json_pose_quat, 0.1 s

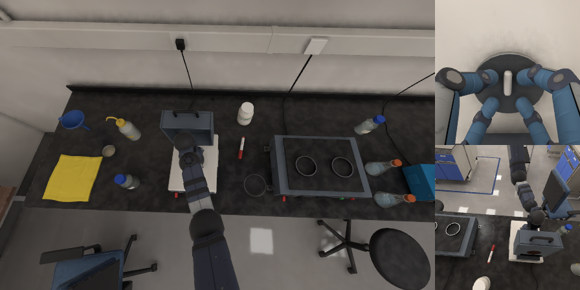R 487 59 133, 3 0 -100, 85 53 3, 35, tips 0 -26 147, 26 0 146, 0 26 146, -26 0 147. Base. Camera 255 -11 885, 36 -7 -93, -19 -98 0
{"arm": {"position": [0.487, 0.059, 0.133], "rotation": [0.014, 0.483, 0.875, 0.010], "gripper": 0.035, "thumb": [0.000, -0.026, 0.147], "index": [0.026, 0.000, 0.146], "middle": [0.000, 0.026, 0.146], "ring": [-0.026, 0.000, 0.147]}, "base": [0.000, 0.000, 0.000]}

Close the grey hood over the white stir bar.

{"arm": {"position": [0.482, 0.060, 0.167], "rotation": [0.040, 0.479, 0.877, 0.028], "gripper": 0.042, "thumb": [0.000, -0.029, 0.147], "index": [0.029, 0.000, 0.147], "middle": [0.000, 0.029, 0.146], "ring": [-0.028, 0.000, 0.147]}}
